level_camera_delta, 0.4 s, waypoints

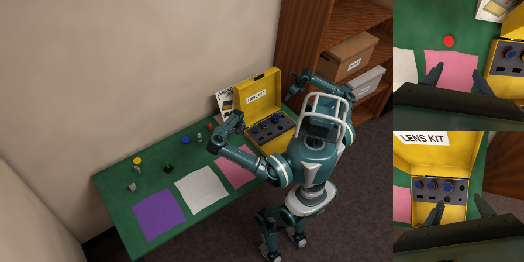R 493 1494 1507, -23 95 21, 67 0 74, 70. L 127 1591 1276, -5 99 9, 92 1 40, 70. Base. Camera 1764, -5 77 64, 100 7 0

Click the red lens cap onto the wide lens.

R492451504502470496503 L500500500 B500500500
